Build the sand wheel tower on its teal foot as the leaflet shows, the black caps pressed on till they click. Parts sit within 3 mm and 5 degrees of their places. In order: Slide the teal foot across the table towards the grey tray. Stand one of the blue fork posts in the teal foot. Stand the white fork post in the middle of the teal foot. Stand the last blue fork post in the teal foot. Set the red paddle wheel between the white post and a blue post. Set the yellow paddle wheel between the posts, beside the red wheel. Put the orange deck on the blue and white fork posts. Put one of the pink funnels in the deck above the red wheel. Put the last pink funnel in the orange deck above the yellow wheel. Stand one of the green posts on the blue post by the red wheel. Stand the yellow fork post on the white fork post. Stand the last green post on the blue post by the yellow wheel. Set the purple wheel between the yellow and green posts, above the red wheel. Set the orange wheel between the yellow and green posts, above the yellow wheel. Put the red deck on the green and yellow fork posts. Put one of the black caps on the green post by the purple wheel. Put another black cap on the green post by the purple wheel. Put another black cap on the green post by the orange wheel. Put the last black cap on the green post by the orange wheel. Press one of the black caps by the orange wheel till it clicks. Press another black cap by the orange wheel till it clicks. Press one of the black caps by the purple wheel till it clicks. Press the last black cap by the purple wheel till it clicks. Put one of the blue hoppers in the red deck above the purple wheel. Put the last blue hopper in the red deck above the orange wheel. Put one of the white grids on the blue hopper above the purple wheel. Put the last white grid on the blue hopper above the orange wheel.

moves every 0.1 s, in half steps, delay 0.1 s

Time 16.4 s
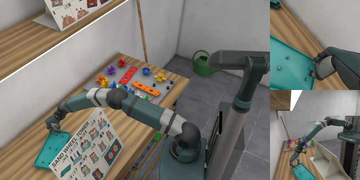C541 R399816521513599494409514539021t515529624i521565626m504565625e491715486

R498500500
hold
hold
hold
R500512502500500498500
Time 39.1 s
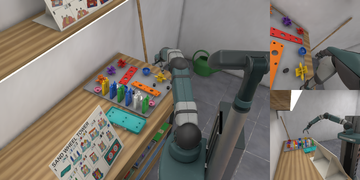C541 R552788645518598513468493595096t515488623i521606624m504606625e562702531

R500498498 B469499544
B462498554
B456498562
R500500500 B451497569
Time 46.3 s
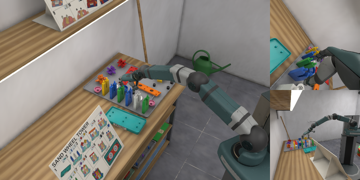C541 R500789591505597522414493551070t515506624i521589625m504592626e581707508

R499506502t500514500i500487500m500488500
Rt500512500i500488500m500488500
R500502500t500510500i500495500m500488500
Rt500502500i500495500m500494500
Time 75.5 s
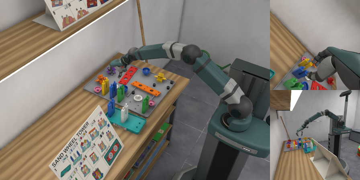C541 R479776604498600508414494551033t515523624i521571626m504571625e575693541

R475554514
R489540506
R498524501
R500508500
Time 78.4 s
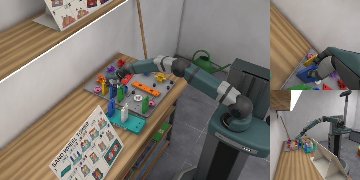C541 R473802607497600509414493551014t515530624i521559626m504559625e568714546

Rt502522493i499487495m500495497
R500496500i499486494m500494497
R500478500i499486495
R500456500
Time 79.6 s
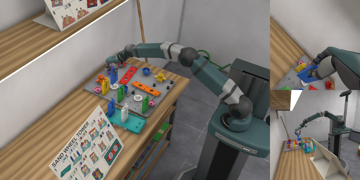C541 R478767604496600509414492551013t515531624i521558626m504560625e576690540

R581486437499498498500
R586492433
R588496433
R588496433
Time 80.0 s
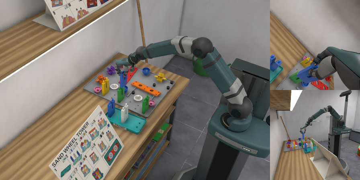C541 R495765590496600509414492550013t515531624i521558626m504560625e588672531

R588494433
R587494435499498498500
R589494435
R587496435
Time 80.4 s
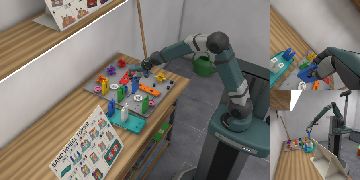C541 R514763576496600509413492549013t515531624i521558626m504560625e602660521

R586496438
R579496443
R562496455
R542498469
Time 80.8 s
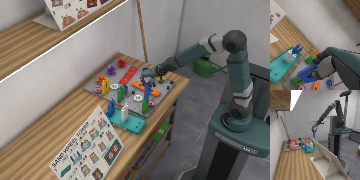C541 R529763565496600509413492549013t515531624i521558626m504560625e612655514

R520500484
hold
hold
hold
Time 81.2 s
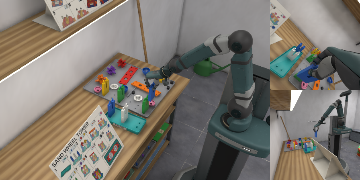C541 R533762562496600508413493549013t515531624i521558626m504560625e617653511

B501500500
B510500503
B525500507
B539500510
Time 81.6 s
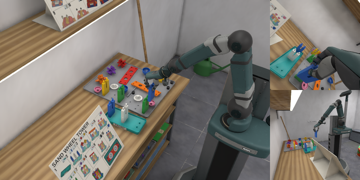C541 R531762558496600508413493548013t515531624i521558626m504560625e614653507

B544500511
B539500511
B526500508
R503498503500500500500
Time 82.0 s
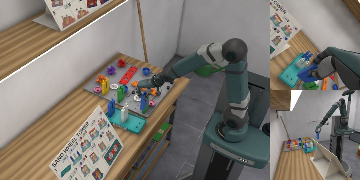C541 R520762540496600508411493545013t515531624i521558626m504560625e606653493

hold
hold
hold
hold
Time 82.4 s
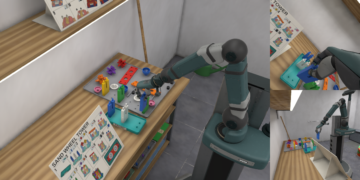C541 R521762541496600508411493545013t515531624i521558626m504560625e606653493

hold
hold
hold
R500500500
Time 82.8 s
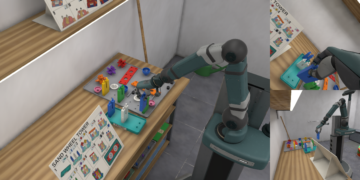C541 R520762540496600508411493545013t515531624i521558626m504560625e606653493

hold
R500500500
R497512499
R494530500
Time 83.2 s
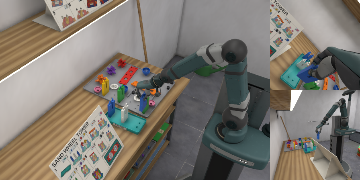C541 R520763540496600508411493545013t515531624i521558626m504560625e605653493

R490552501
R486570503498500501500
R484580503
R484582503
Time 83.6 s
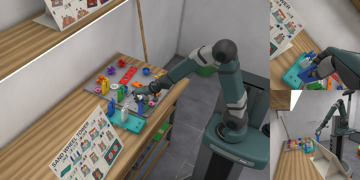C541 R518775541496600507411493545013t515531624i521558626m504560625e598656497

R486578503498500501500
R490570501
R496552499
R498536501
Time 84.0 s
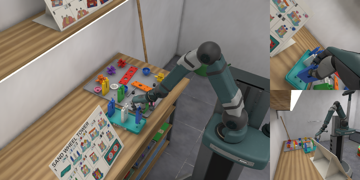C541 R515791541496600507411494546013t515531624i521558626m504560625e584665505

R500520500
R500510500
hold
hold
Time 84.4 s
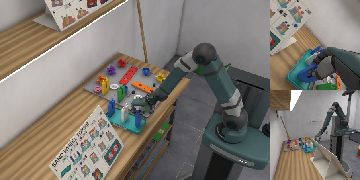C541 R515795541496600507411494546013t515531624i521558626m504560625e582666506

R500500500m501495498
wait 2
R502502499
R503504501
R501508502
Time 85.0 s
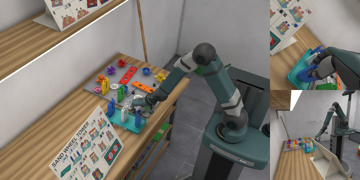C541 R515795541496600507411493546013t515531624i521558626m504560625e581667507

R500512500
R500514500
R500514500
R500512500
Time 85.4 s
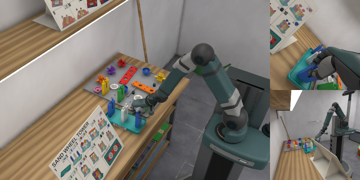C541 R515797541496600507411494546013t515531624i521558626m504560625e579669508

R502510499
R502508499
hold
R500500500
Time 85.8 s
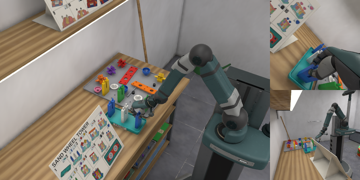C541 R515799541496600507411493546013t515531624i521558626m504560625e578669508

hold
Rt502515495i499489496m500496499
Rt501505499i500496499m500499500
Rt500499500i500501500m500501500
Rt500497500i500503500m500503500
R500500500t500495500i500505500m500505500
Rt500491500i500513499m500509500
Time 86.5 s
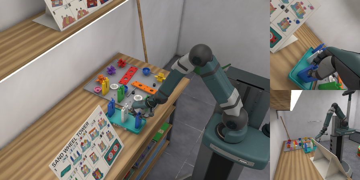C541 R515799541496600507411493546017t515529625i521560626m504561625e578669508

Rt500495500i500510500
Ri500506500
hold
Ri500499500
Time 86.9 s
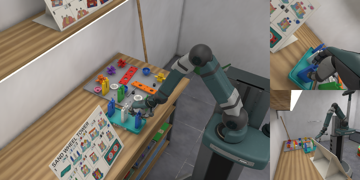C541 R515799541496600507411493546033t515523624i521571626m504570625e578669508

R500496500
R500478500
R500456500
R500440500
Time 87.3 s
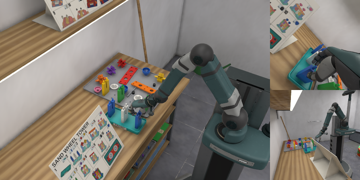C541 R515796541496600507411494546033t515523624i521570626m504570625e579668508

R498434501
R484440503
R464448506501498502500
R436456511502496506500
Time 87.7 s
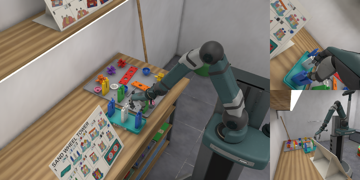C541 R513783542496600507411493545033t515523624i521570626m504570625e587662503

R415458511505494509500
R404460511505494509500
R401458508503494509500
R400458504503494509500
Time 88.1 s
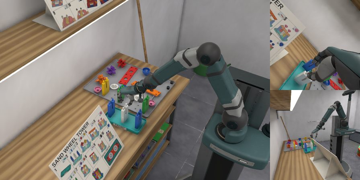C541 R495775544490599509410487541033t515523624i521570626m504570625e585663502

R399456502504492511500
R399458500506492511500
R398458498504494511500
R399458496504494511500
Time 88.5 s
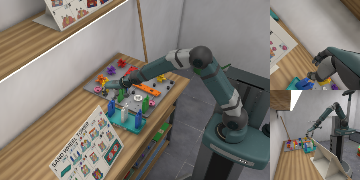C541 R473766545483598511409480536033t515523624i521570626m504570625e577668503

R401458493504494511500
R400458491504494511500
R401460487503494509500
R405462485503494509500
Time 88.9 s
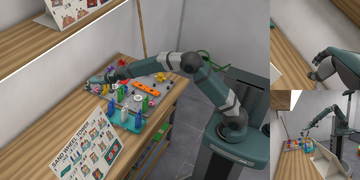C541 R452756544475596512409473531033t515523624i521570626m504570625e568676503

R411464485503494509500
R430472487503496509500
R453480491503496508500
R475490494
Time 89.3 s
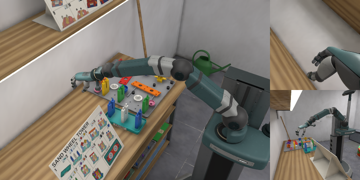C541 R435750541470594513409467527033t515523624i521570626m504570625e559686503

hold
hold
R502498499
hold
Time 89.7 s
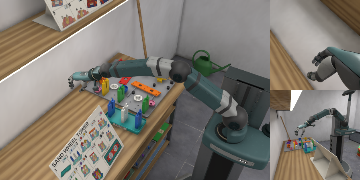C541 R433749541469594513410466526033t515523624i521570626m504570625e558688503

B495500503
B486500509
B474500515
B464499519
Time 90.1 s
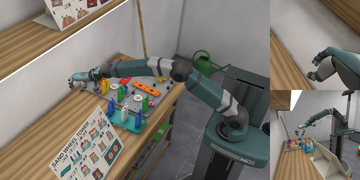C541 R433749539468594512409466524033t515523624i521570626m504570625e559688504

B456499524
R499500498 B448499529
B442499533
B436498538
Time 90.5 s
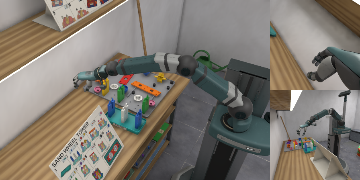C541 R441749541467594509407466516033t515523624i521570626m504570625e570688518

B433498541
B431498541
R500500500 B431498541
B432497541
